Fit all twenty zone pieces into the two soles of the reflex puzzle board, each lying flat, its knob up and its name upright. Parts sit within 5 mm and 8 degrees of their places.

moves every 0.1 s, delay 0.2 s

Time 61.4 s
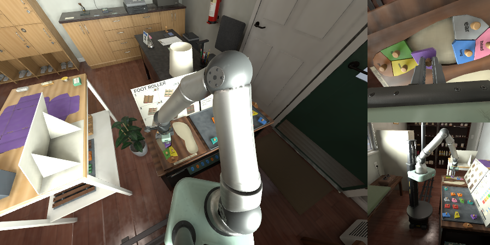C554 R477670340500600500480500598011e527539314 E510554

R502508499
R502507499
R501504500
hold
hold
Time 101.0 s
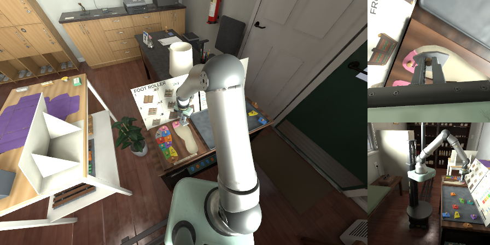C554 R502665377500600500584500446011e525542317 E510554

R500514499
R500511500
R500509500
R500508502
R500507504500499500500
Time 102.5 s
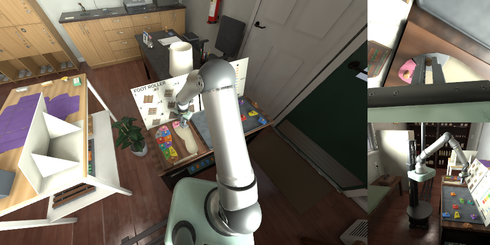C554 R502674377501600500584499446011e523547322 E510554

hold
R500498500
R499491501
R505483501500499500500
R518475502500497500500
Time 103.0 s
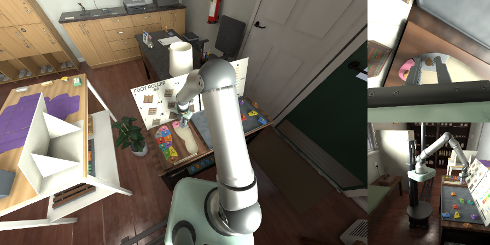C554 R502673377501600500584499446025e523547321 E510554

R535476502500494500500
R549485503500489500500
R558494504500484500500
R562499504500482500500
R562499504500481500500
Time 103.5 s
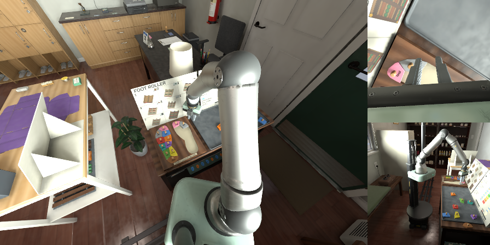C554 R519663379501600500591499458025e533540317 E510554

R562500504500481500500
R562500503500481500500
R562500503500482500500
R561500504500482500500
R561500504500481500500
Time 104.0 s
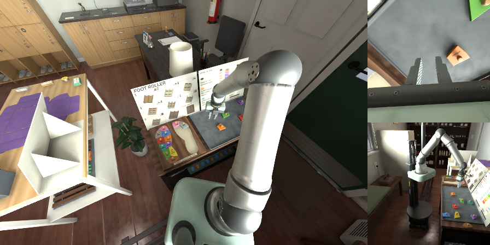C554 R554663380500600500600500493025e554540316 E510554

R562501504500481500500
R562500504500481499500
R562500504500481499500
R561500504500482500500
R562501503500482500500
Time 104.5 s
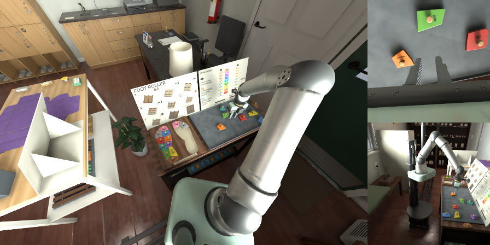C554 R588663382500600500596500529025e574544315 E510554

R562500504500481500500
R561500504500481500500
R561501504500482500500
R559504503500484499500
R553508503500489499500
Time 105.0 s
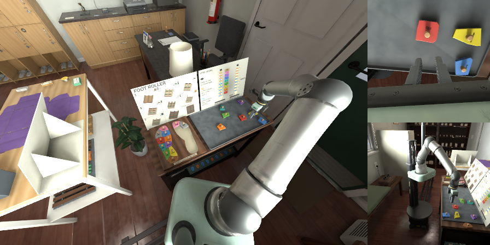C554 R622663384499600500579501561025e593555312 E510554

R542512503500493500500
R525515501
R510513500
R503507501
hold
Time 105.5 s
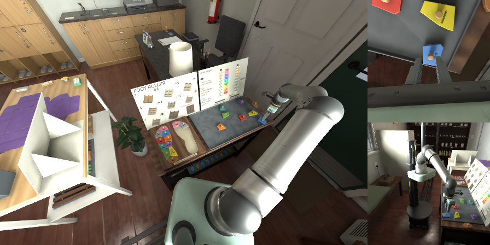C554 R644669385499600499569501572025e605570314 E510554

R499500500
hold
R500502500
R501509500
R501513499
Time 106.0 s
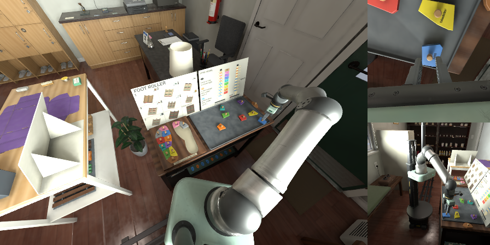C554 R645669385500600500569500572025e606572314 E510554

R501514499
R501511500
R500508500
R500504500500500500475
R500502500e502501497
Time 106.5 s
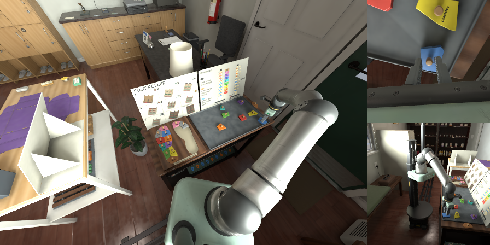C554 R645676385500600500569501572025e607575315 E510554

Re503501497
hold
R500498500
R500490500
R498480500
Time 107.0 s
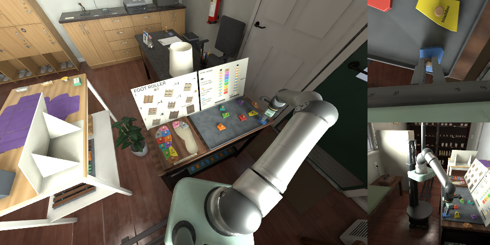C554 R645677385500600499569501572011e608576315 E510554

R491469499501501500500
R478467497500504500500
R459476495500510500500
R444488494500515500500
R439495493499519500500
